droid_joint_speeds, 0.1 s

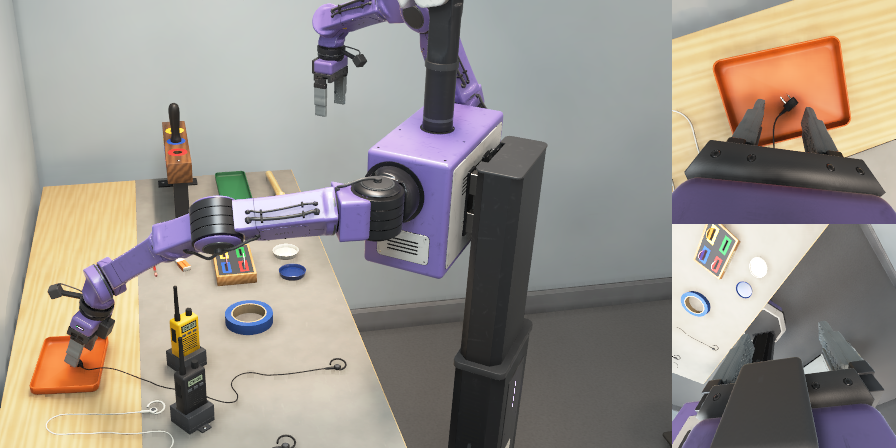R joints 168 -15 -21 107 42 -80 -4, 448 -317 411, 0 0 -100, 0 -100 0, 94. L joints 91 38 41 55 -58 -35 -147, 668 422 48, 39 7 -92, 17 -99 0, 53. Torso joints 797. Base. Camera -506 1592 1161, 39 -80 -45, -89 -45 2

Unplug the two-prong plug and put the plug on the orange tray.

[-0.01, 0.00, 0.00, 0.00, 0.00, 0.00, 0.00, 0.00, 0.70, 0.30, -0.17, 0.68, -0.25, -0.30, 0.41, 0.23, 0.002, 0.000, 0.000, 0.00]
